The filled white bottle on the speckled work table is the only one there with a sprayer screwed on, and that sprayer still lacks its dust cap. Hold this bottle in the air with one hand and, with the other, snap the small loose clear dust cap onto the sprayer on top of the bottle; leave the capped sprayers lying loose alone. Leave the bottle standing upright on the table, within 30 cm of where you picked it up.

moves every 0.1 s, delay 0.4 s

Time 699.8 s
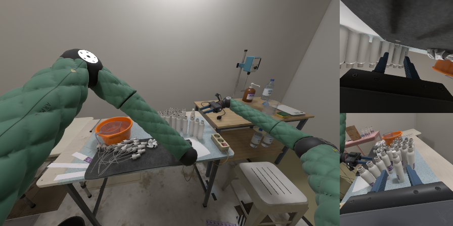C528 R560600447405526484484500599052e648590333 L508622390485539591401500484042e427511346

L498498499
R500499499 L498497498
hold
hold
hold
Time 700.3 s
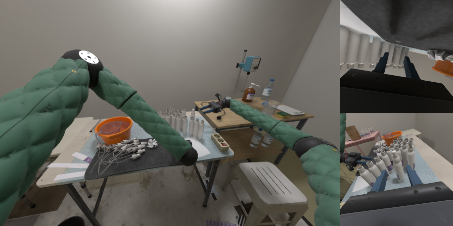C528 R560600447405526484484500599052e648590334 L509622390485540591401500483042e427511347

R490503497 L499503503
R481509496 L499508508501500500500
R470516495 L498514514
R464519494501500501500 L497518519
R463519493e485514509 L496518520
R469515493500500500500 L497513516
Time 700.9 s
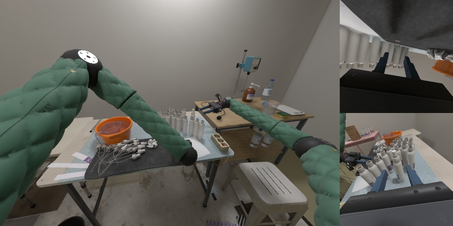C528 R559601447405526484484500599052e648591334 L508622390485540591401500483042e427512347

R478509494 L498506511
R487504496 L498503505
L499500502
hold
hold
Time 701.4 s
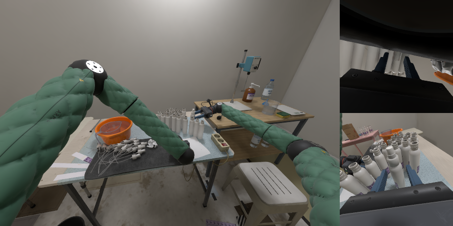C528 R543611444405525484484500599052e644596335 L507631399485539591401500483042e428519349

R499498499500500500460 L499499499500500500460
R499498499500500500460 L499499499500500500460
R499498499500500500460 L499498499500500500460
R500498499501500500490 L499498499500500500461
R500498499501500500490
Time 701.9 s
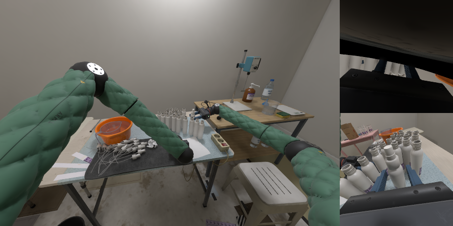C528 R540613444405525484483500599052e643597336 L507632401485539591401500483042e427520350

R500498499500500500490
R499497499 L500497499
R499492499 L500492499
R499485498 L500486499
R500477498 L499479499e499489496
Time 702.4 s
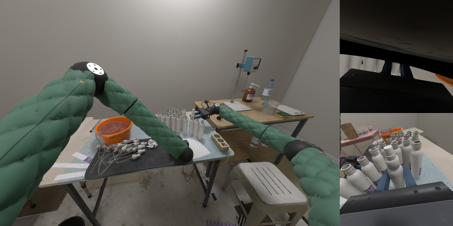C528 R540613444405525484483499599034e643598336 L507632401485539591401500483020e427520350

R500474499 L499475498
R500481499 L499481498
hold
hold
L500499500
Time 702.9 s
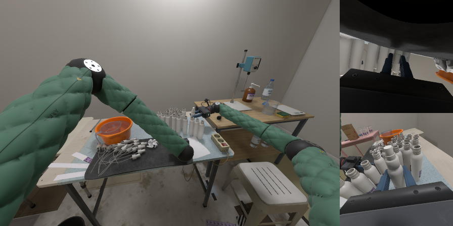C528 R540608443405525484483500599034e644596336 L507628401485539591401500483020e426516348

hold
hold
R499496498
R499496498 L500498498
hold
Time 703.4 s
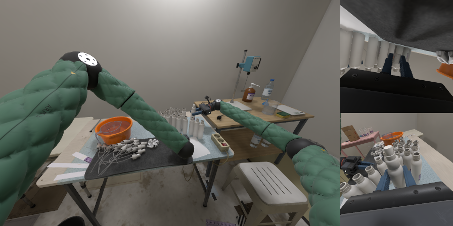C528 R540604444405525484483500599034e644594337 L507623401485539591401500483020e425513347

L499498499
hold
L499498499
R499496498 L501494500501502502500
R499494498 L502486502501505505500
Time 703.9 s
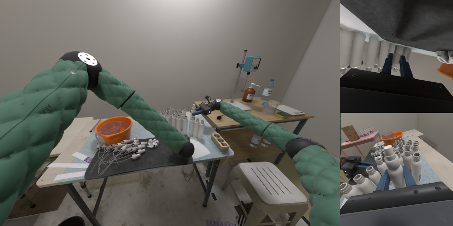C528 R540603443405525484483500599034e644594336 L507623401485539591401500483020e426513347

R500492499 L504472506501511510500
R500491499 L508456511502517517500e508457482
R499490499 L511445514504522523500e499458480
R499490498 L512441515505524526500e489463479
R499488499 L511443517507525527500e479474482
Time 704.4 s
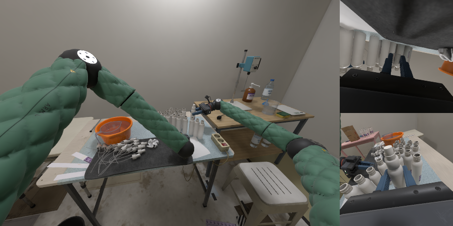C528 R540603443405525484483500599034e644594336 L508621401486538592401497486020e426510346

R499484499 L512443517509525528500e479478483
R499481499500499500500e495493507 L512446516512524528500e477485487
R499480499 L513448516514523528500e478490490
R500479499 L513452516515522528500e479496493
R500480499 L512455515517521527500e486493493
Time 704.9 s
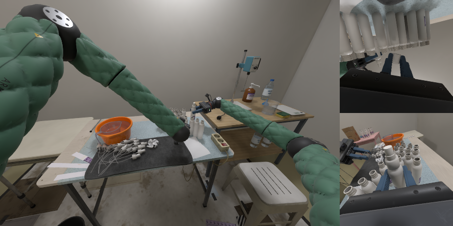C528 R540598443405525484483500599034e644593337 L513595409508529595412457521020e422488335

R500479499 L512458515519521527500e487498496
R499477498500499500500 L512460515520520526500e490500498
R499478498 L511464515522518525500e487509503
R499477499500499500500 L511466514524517524500e488513506
R499477499 L511469514526516524500e494512507
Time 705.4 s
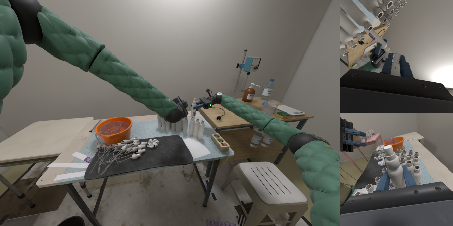C528 R540589443405525483483500598034e645588338 L520570418535517592458415531020e412479327

R499478499501499500500 L512472514527515523500e490520512
R500479498500499500500 L512474514528514522500e489526516
R499480499500498500500 L510478514529513520500e494524516
R499481498 L510480513531512519500
R499481498500498500500 L511482512533511518500
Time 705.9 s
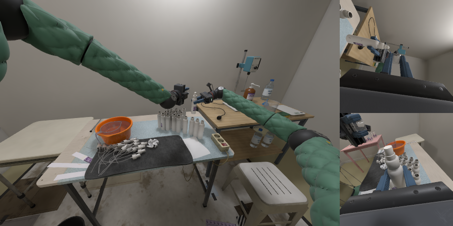C528 R540579443405525482481500598034e644584339 L527552426559502581507400498020e406478324

R500483498 L511484512533510516500e502531521
R499486498500499500500 L510487512534509515500e502536523
R499490499500499499500 L508489513535508513500e511532522
R499492499500498500500 L510491512536507511500e515532522
R500491498 L512494511532506509500e515535523
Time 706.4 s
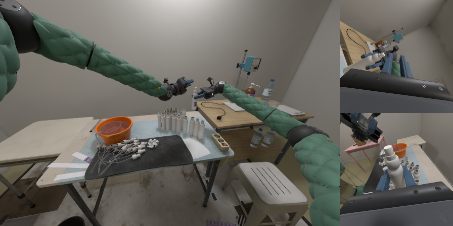C528 R540569443406526479478500598034e643580341 L534541434577488562535426443020e404486329

R499492498500499500500 L514499510527504507500
R499493498 L514503507518502504500
R499495498 L513507505510501502500
L508508502
L503506500
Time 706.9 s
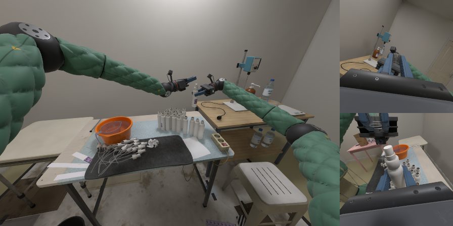C528 R540565443406526477476500597034e642579342 L540537441589475539536482408020e407499338

L499503499
hold
hold
L500498498
hold
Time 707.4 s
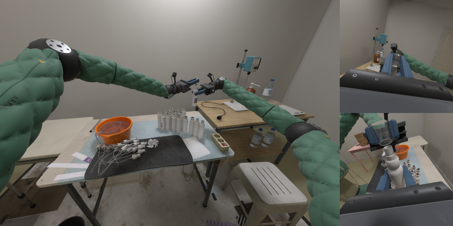C528 R540564443406526476476500597034e641578343 L545541444590473533534500406020e412505342

hold
hold
R498498499
hold
hold
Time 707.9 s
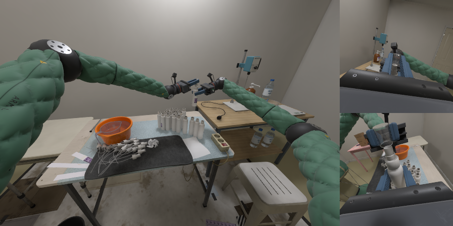C528 R540564443406526476476500597034e641578343 L545541444590473533534499406020e412505342

hold
L498499498501500499500
L497500498501500498500
L497501499
L498502499
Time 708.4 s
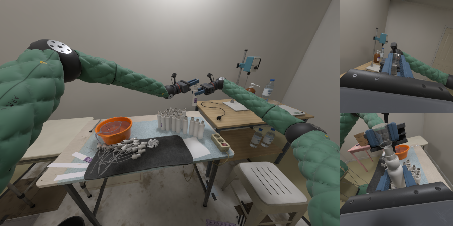C528 R540564443406526476476500597034e641578343 L545541444590473533534499406020e412505342

L499503499
L499505498
L500504499
L501503499
L501502499
